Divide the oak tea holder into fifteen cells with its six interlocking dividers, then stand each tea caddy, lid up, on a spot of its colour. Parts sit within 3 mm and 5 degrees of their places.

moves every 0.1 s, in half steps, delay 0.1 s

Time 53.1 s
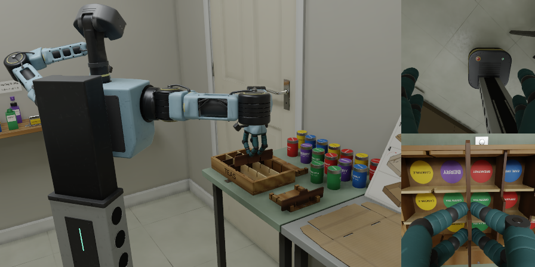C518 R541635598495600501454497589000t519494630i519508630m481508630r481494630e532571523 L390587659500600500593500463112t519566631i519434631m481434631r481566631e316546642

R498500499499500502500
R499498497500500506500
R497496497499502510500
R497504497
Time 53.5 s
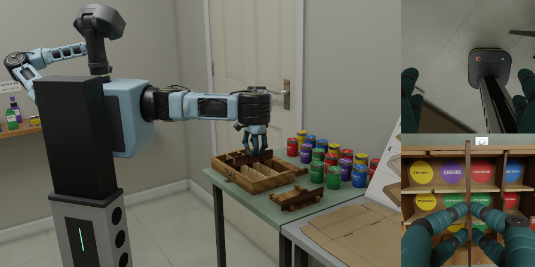C518 R541635598494600501454496589000t519494630i519508630m481508630r481494630e532571523 L390587659500600500593500463112t519566631i519434631m481434631r481566631e316546642

R499514497
R498520499
R500516500
R502510501
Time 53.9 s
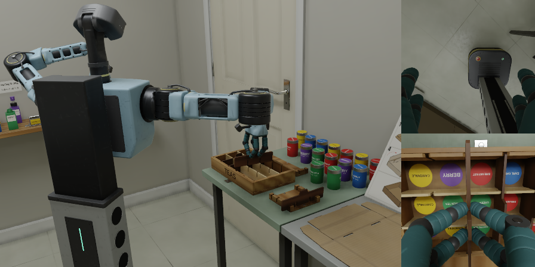C518 R541637598491600501455495589000t519494630i519508630m481508630r481494630e532571523 L390587659500600500593500463112t519566631i519434631m481434631r481566631e316546642

R504506501
R504506501
R500508500501500498500
R496510499502500494500
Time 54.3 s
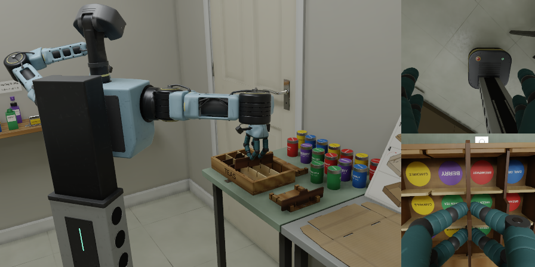C518 R542638599491600501455495589000t519494630i519508630m481508630r481494630e533572524 L390587659500600500593500463112t519566631i519434631m481434631r481566631e316546642

R493512495505500493500
hold
R495504496
hold
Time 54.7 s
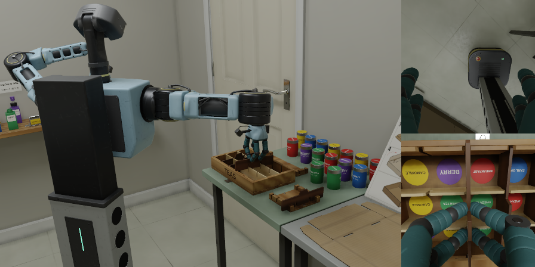C518 R542640599494600502455495589000t519494630i519508630m481508630r481494630e532571523 L390587660500600500593500463112t519566631i519434631m481434631r481566631e316546642

Rt500517491m500470479
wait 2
R491510495502500494500
R488518492503500491500
R488524492503500491500
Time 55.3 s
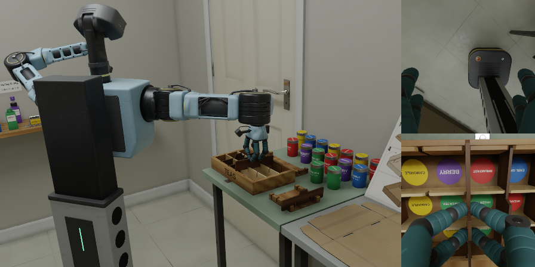C518 R542640599494600503455495589000t518494630i519508630m481508630r481494630e532571523 L390587659500600500593500463112t519566631i519434631m481434631r481566631e316546642

R488526492
R488526492t500519489i500471481m500471481
R490530492
R490532492
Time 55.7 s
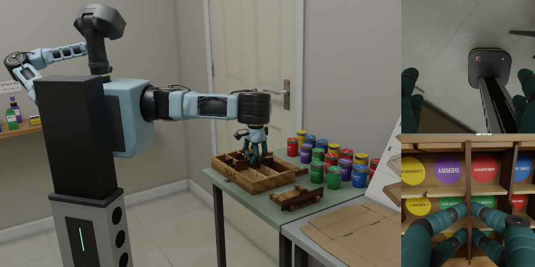C518 R542642599498600505455495589000t518494630i519507630m481508630r481494630e532571522 L390587659500600500593500463112t519566631i519434631m481434631r481566631e316546642

Rt500514493i500477487m500477487r500521487
Rt500505498i500491496m500491496r500507497
Rt500498500i500501500m500501500r500498500
R495514496t500496500i500503500m500503500r500496500
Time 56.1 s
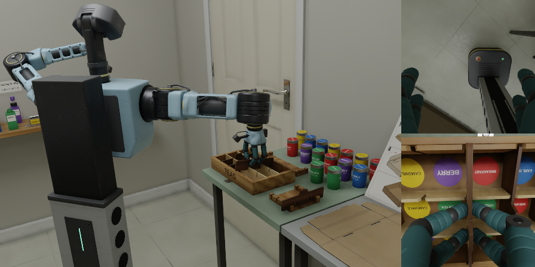C518 R541645598498600505455495589000t518494629i519509630m481509630r481495629e532571522 L389588659500600500593500463112t519566631i519434631m481434631r481566631e316546642

R497504497t500495500i500504500m500504500r500495500
Rt501484501i500515501m500514500r500484501
R497498497t501482501i500518501m500512500
R497496497t501482501i500519501m500509500r500489501
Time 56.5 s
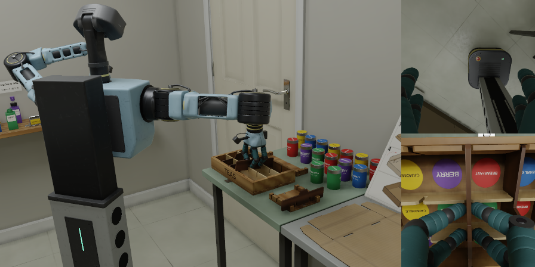C518 R541646598498600504455495589007t518488629i519511629m481514631r481488630e532571522 L390587659500600500593500463112t519566631i519434631m481434631r481566631e316546642

R497492497t501487501i500514500
R497492497t501491501i500507500
R497490497t500499500i500496499m500496499r500504499
Rt500512498i500480496m500483495r500517495
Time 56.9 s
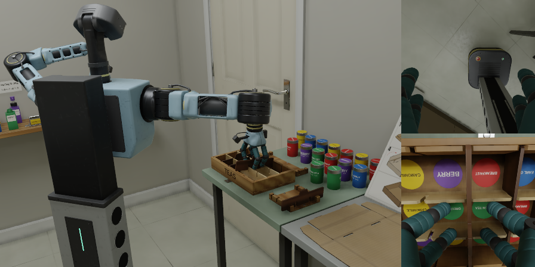C518 R541645598498600504455495589042t518471630i519530630m481523631r481477631e532571522 L390587659500600500593500463112t519566631i519434631m481434631r481566631e316546642

Rt500521494i500469489m500472488r500528488
Rt500523493i500468487m500471486r500529486
Rt500495503i500509504m500514504r500486504
Ri500518507m500519506r500480506
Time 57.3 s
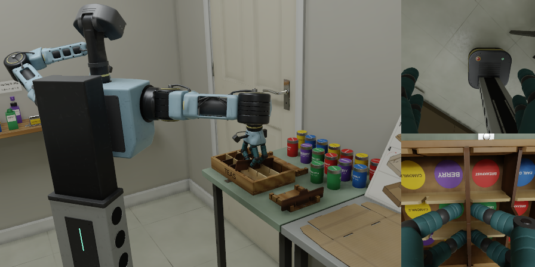C518 R540644598498600504455495589002t518489626i519508625m481508626r481493626e532571522 L390587659500600500593500463112t519566631i519434631m481434631r481566631e316546642

Rt500485506i500521507m500522506r500478506
Rt500495501i500509502m500510502r500490502
R499484497t500497500i500502500m500501500r500499500
R501458496t500501500i500497499m500497499
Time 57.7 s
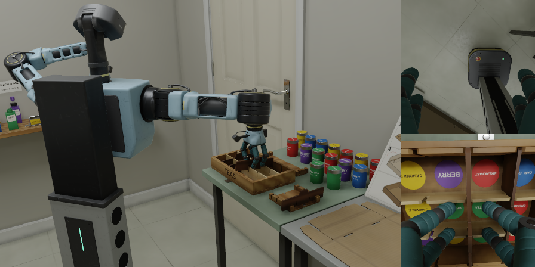C518 R540644598498600504455495589032t518477631i519525632m481526632r481474632e532571522 L390587659500600500593500463112t519566631i519434631m481434631r481566631e316546642

R514448471t500505500i500494499m500488499r500511499e485500469
R534458433i500495500m500494500r500506500
R550476399498498499500t500505500i500495500m500494500r500505500
R563488380t500505500i500496500m500496499r500505500
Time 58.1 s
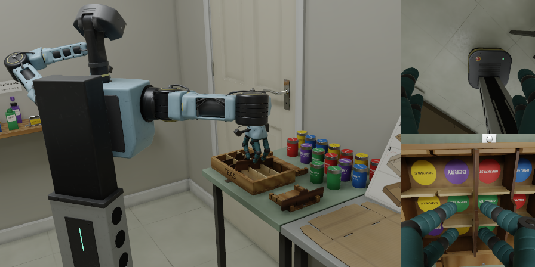C518 R543637594498600504455495589024t518480631i519521631m481524632r481481631e529571517 L390587660500600500593500463112t519566631i519434631m481434631r481566631e316546642

R569494367i500495500m500503498e441492426
R573500362495502496500t500501499i500499499m500501498r500502499e442494435
R569500367t500507497i500489496m500497498r500511496e448496448
R566502377t500515494i500478491m500482498r500522490e455494459
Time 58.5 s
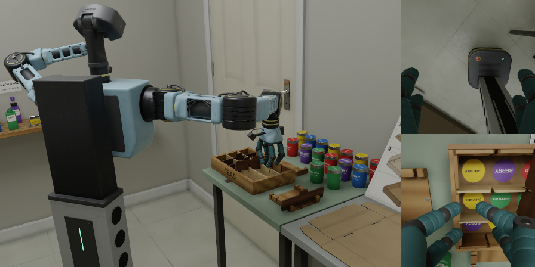C518 R554636573498600504454496589015t518485631i519516631m481541633r481485631e519569504 L390587659500600500593500463112t519566631i519434631m481434631r481566631e316546642

R564504383496500499500t500500501i500499501m500491499r500499501e462496468
R565506381m500489499
R558512387497500497500m500487500
R551518401497500497500m500488500
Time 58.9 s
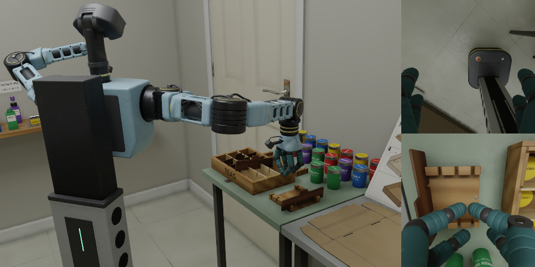C518 R565636553499600502454497589004t518489630i519510629m481532631r481492629e512569498 L390587660500600500593500463112t519566631i519434631m481434631r481566631e316546642

R534516432m500487500
R518510462t500505498i500493497m500493497r500507497
Rt500499500i500501500m500494499r500499500
Rt500499500m500497500
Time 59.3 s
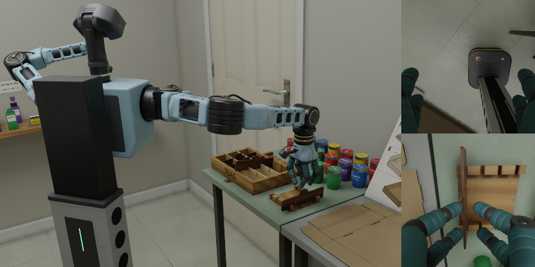C518 R572639539500600502454499589009t518487631i519513630m481518631r481487631e510568497 L390587659500600500593500463112t519566631i519434631m481434631r481566631e316546642

Rm500498501r500497501
Ri500502501
R501512498
R502532494498498499500
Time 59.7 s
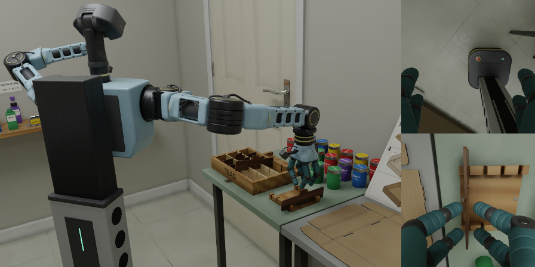C518 R572639539500600501454499589011t518486631i519514631m481515631r481486631e510568497 L390587659500600500593500463112t519566631i519434631m481434631r481566631e316546642

R502546494e507512505
R499546496
R498534499
R497522501i500499500m500499500
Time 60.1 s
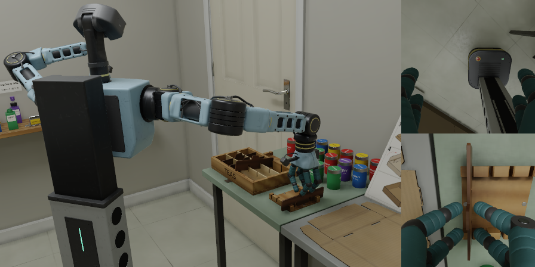C518 R573646538500600500453500588012t518486631i519514631m481514631r481486631e511570498 L390587659500600500593500463112t519566631i519434631m481434631r481566631e316546642

R497512501t500504500i500495500m500495500r500504500
R497506503
Rt500504500i500495500m500495500
Rt500504500i500495500m500495500r500504500
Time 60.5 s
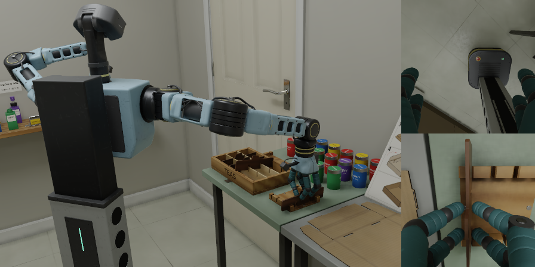C518 R573649539500600500453500588006t518489631i519511631m481511631r481489631e512570498 L390587659500600500593500463112t519566631i519434631m481434631r481566631e316546642

Rt500504500i500495500m500495500r500504500
Rt500499500i500499500m500498500
Rt500505498i500491496m500492496r500507497
R498500499t500513493i500479488m500480488r500519489
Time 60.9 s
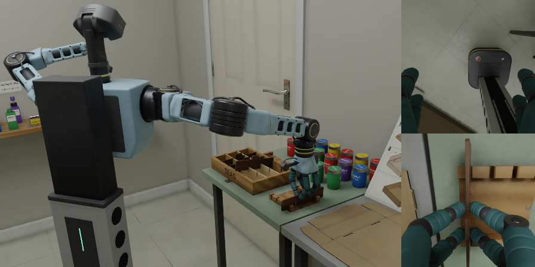C518 R573649539500600500453500588001t518491631i519509632m481508632r481491631e512570498 L390587659500600500593500463112t519566631i519434631m481434631r481566631e316546642

R498482499t500520488i500470480m500471480r500529481
R496454499t500520488i500470479m500471480r500529480
R496418501t500519489e483492488
R494390506501500503500t500518490i500471480r500528481
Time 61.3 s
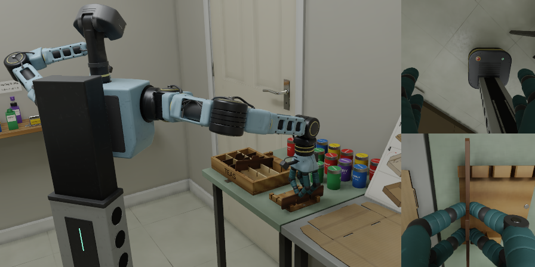C518 R573647539500600500453500588000t518493630i519507630m481506630r481493630e512569498 L390587659500600500593500463112t519566631i519434631m481434631r481566631e316546642

R481390531
R460414567499500504500
R444446601498500506500
R433470619497500508500e535498527
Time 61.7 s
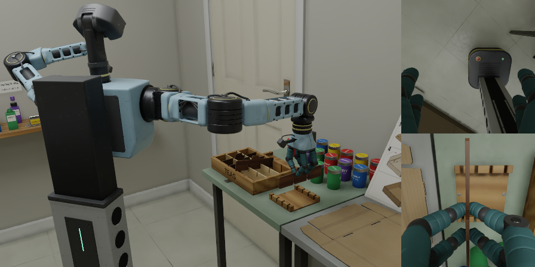C518 R570629543500600500453500588000t518493630i519507630m481506630r481493630e510567497 L390587659500600500593500463112t519566631i519434631m481434631r481566631e316546642

R431484624e544506537
R431492624498500506500e552512546
R429502624498500506500
R430514622498500506500
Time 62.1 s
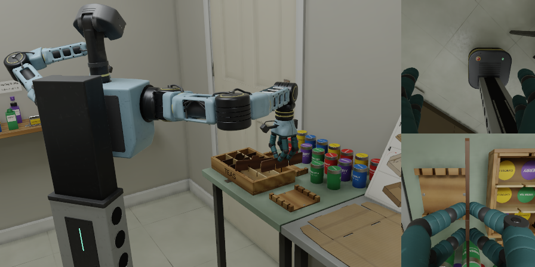C518 R559625564497600498454500589000t518493630i519507630m481506630r481493630e517567502 L390587659500600500593500463112t519566631i519434631m481434631r481566631e316546642

R440532606
R453546581501500504500
R470544551501500504500
R483528524
